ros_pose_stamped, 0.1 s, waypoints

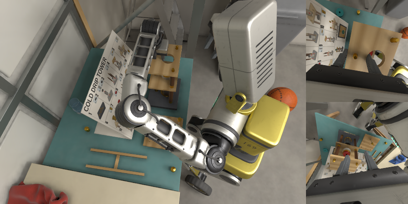R 218 -129 398, 18 24 -95, -81 58 0, 44. L 423 -57 311, 9 -24 -97, -93 -36 0, 54. Base. Camera 112 405 971, 28 -36 -89, -85 -53 -5
right_pose: {position: {x: 0.2179, y: -0.1294, z: 0.3979}, orientation: {x: -0.453, y: 0.878, z: 0.069, w: 0.136}}
right_gripper: {position: 0.0440}
left_pose: {position: {x: 0.4230, y: -0.0566, z: 0.3113}, orientation: {x: 0.818, y: -0.560, z: 0.107, w: 0.074}}
left_gripper: {position: 0.0543}
base: {forward: 0.0000, left: 0.0000, turn_left: 0.000}

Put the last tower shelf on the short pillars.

right_pose: {position: {x: 0.2190, y: -0.1292, z: 0.3978}, orientation: {x: -0.453, y: 0.878, z: 0.069, w: 0.136}}
left_pose: {position: {x: 0.4227, y: -0.0566, z: 0.3107}, orientation: {x: 0.816, y: -0.563, z: 0.106, w: 0.072}}
left_gripper: {position: 0.0713}
base: {forward: -0.0007, left: 0.0000, turn_left: 0.000}
